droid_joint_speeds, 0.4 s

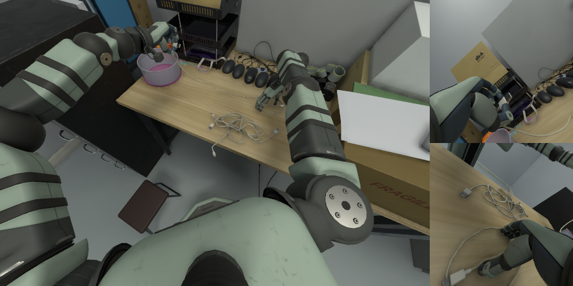R joints 95 30 10 22 64 -109 173, 488 -425 762, -9 1 -100, -11 99 2, 77, tips 15 -4 104, 18 84 105, 3 88 105, -10 89 102. L joints 107 16 80 65 17 -8 -65, 679 -74 998, 30 -53 -80, -62 52 -58, 5, tips 14 -26 90, 15 -50 92, 5 -38 53, -8 -37 47. Torso joints 569. Camera 115 -22 1283, 45 -16 -88, -33 -94 0

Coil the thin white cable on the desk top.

[0.16, -0.14, -0.52, 0.10, -0.86, -0.24, -0.07, 0.20, 0.001, -0.004, 0.000, 0.000, -0.007, 0.000, -0.001, -0.009, 0.000, 0.000, -0.019, 0.000, 0.01, 0.01, 0.00, 0.02, 0.00, 0.00, 0.00, 1.00, 0.000, 0.000, 0.000, 0.000, 0.000, 0.000, 0.000, 0.000, 0.000, 0.000, 0.000, 0.000, -0.003]
